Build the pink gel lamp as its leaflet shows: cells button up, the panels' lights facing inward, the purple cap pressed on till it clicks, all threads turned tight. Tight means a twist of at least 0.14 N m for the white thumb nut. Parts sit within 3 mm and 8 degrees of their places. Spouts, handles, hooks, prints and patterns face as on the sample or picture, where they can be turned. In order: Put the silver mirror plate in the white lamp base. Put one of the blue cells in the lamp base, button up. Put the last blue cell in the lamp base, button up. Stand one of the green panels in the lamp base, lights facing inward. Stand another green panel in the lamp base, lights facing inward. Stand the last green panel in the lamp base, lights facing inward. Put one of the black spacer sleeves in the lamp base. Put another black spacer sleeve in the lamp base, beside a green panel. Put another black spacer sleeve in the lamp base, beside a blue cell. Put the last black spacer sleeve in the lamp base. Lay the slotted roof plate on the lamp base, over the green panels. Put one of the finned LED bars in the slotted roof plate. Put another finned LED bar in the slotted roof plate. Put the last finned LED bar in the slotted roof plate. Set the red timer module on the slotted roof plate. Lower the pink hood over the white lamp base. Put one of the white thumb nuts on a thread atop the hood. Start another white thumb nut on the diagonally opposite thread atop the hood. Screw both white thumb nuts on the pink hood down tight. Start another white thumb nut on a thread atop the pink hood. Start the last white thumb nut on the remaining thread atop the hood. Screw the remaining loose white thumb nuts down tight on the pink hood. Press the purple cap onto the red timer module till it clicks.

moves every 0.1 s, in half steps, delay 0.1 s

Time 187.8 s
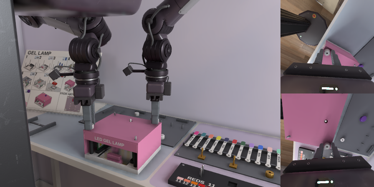C515 R513570424500600500503500600026e558453389 L465570413502600500494500600026e412486463

R502500496500432500500 L500498498500434500500
R500498498500476500500
hold
L500500498
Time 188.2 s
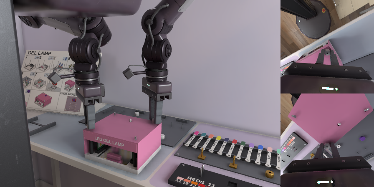C515 R513570424500600500462500593019e555448391 L465570413502600500456500590018e412487463

hold
R500498498500508500500 L500500498500508500500
R500498498502550500500 L500500498500548500500
R500498498502594500500 L500500498500592500500
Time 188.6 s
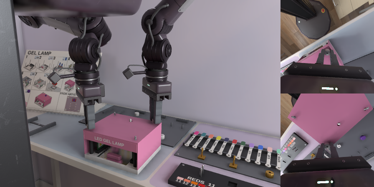C515 R513570424500600500478500597019e556450390 L465570413502600500470500596018e412486463

R500500498500612500500 L500500498502612500500e511484509
R500500498500614500500 L500500498502616500500
R500500498500616502500 L500500498500616500500
R500498498502616502500 L500500498500616500500e519482511
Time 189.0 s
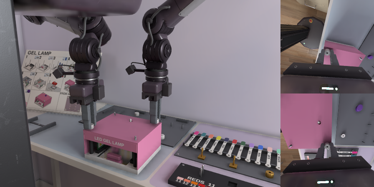C515 R513570424500600500559500580019e561459386 L465570413501600499553500585018e414483465

R500498498500616500500 L500500496502616500500
R500498496500616500500 L500500496502618500500
R500498496500616500500 L500500496500618500500
R500498496500616500500 L500500496500616500500
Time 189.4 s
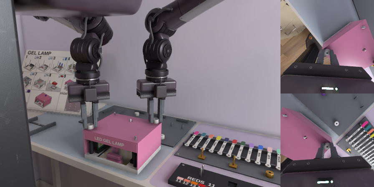C515 R513570424500600500600500505019e564468382 L465570413500600498599500512018e418480467

R500498498500616500500 L500500498500614500500e522484509
R500498498500616500500 L498500498500616500500
R498498498500616500500 L498500498500616498500
R498498498500616500500e500512494 L498500498500616498500e522480507
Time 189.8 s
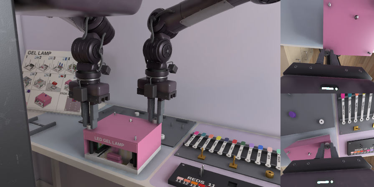C515 R514570424500600500575500434019e564474379 L465570413499600499580500440018e421478469

R498498498500616500500e500496502 L498500498500616500500
R498498498500616500500e500498500 L498500498500616500500
R498498498500616500500e500496502 L498500498500616500500
R498498498500616500500e500502500 L498500498500616500500
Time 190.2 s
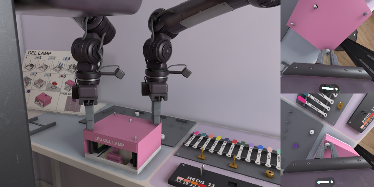C515 R514570424500600500497500400019e564476378 L465570413499600500505500400018e427474470

R498498498500616500500e500500500 L498500498500616500500
R498498498500616500500e500492504 L498500498500616500500
R498498500500616500500e500498502 L500500498500618500500
R498498500500616500500e500500502 L500500498500618500500e504492502
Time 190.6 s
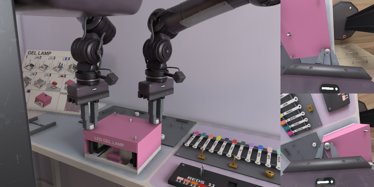C515 R513570424500600500422500438019e564475378 L465570413499600501426500432018e433470471

R500498500500616500500e498506498 L500500498500616500500
R500498500500608500500e500500500 L500500498500608498500
R500498498502568500500e500494504 L500500498500568500500
R500498498502526500500 L500500498500524500500
